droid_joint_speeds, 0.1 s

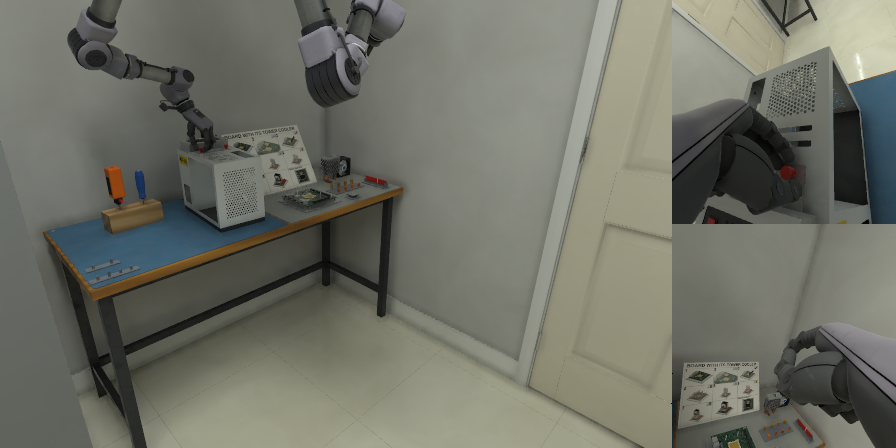R joints -7 21 136 62 -65 -6, 418 -141 1331, 13 60 -79, 75 46 47, 0, tips 33 78 95, 26 110 121, 5 40 64, -11 38 58, -27 36 55. L joints -19 38 97 64 -62 -79, 299 413 1022, 5 16 -99, -33 93 14, 20, tips 15 -29 125, 22 -65 125, 5 -65 125, -11 -40 65, -27 -37 59. Torso joints 802. Base. Camera -707 -829 1353, 78 50 -38, 54 -84 1

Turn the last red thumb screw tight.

[0.00, 0.00, 0.00, 0.00, 0.00, 0.00, 1.00, 0.000, 0.000, 0.000, 0.000, 0.000, 0.000, 0.000, 0.000, 0.000, 0.000, 0.000, 0.000, 0.000, 0.000, 0.000, -0.07, 0.00, 0.06, -0.06, 0.16, 0.17, 0.79, 0.000, 0.000, 0.000, 0.000, 0.000, 0.000, 0.000, 0.000, 0.000, 0.000, 0.000, 0.000, 0.000, 0.000, 0.000, 0.000, 0.000, 0.000, 0.00]
